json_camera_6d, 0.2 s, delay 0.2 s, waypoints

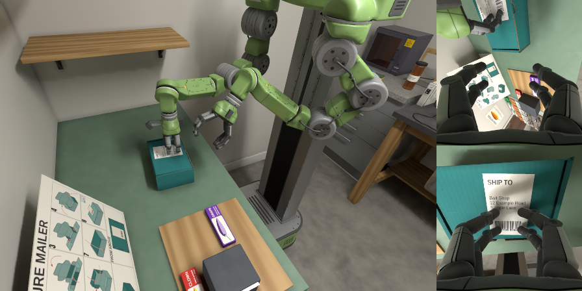R -194 7 981, -6 78 63, -34 -61 72, 30, tips 18 -24 147, 18 22 147, -18 23 146, -18 -23 146. L -41 -28 859, -58 80 17, 78 47 42, 79, tips 18 48 147, 18 -47 147, -18 -48 146, -18 47 146. Base. Camera 1550, 4 -77 -64
{"right": {"position": [-0.194, 0.007, 0.981], "rotation": [-0.938, 0.172, -0.302, -0.342, -0.607, 0.717], "gripper": 0.030, "thumb": [0.018, -0.024, 0.147], "index": [0.018, 0.022, 0.147], "middle": [-0.018, 0.023, 0.146], "ring": [-0.018, -0.023, 0.146]}, "left": {"position": [-0.041, -0.028, 0.859], "rotation": [-0.254, -0.376, 0.891, 0.777, 0.470, 0.420], "gripper": 0.079, "thumb": [0.018, 0.048, 0.147], "index": [0.018, -0.047, 0.147], "middle": [-0.018, -0.048, 0.146], "ring": [-0.018, 0.047, 0.146]}, "base": [0.000, 0.000, 0.000]}

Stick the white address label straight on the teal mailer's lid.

{"right": {"position": [-0.180, 0.001, 0.987], "rotation": [-0.936, 0.191, -0.296, -0.350, -0.608, 0.713], "gripper": 0.035, "thumb": [0.018, -0.024, 0.146], "index": [0.018, 0.027, 0.149], "middle": [-0.018, 0.023, 0.147], "ring": [-0.018, -0.023, 0.147]}, "left": {"position": [-0.042, -0.027, 0.858], "rotation": [-0.257, -0.373, 0.892, 0.778, 0.468, 0.420], "gripper": 0.079, "thumb": [0.018, 0.048, 0.147], "index": [0.018, -0.048, 0.147], "middle": [-0.018, -0.048, 0.146], "ring": [-0.018, 0.048, 0.146]}, "base": [0.000, -0.001, 0.000]}
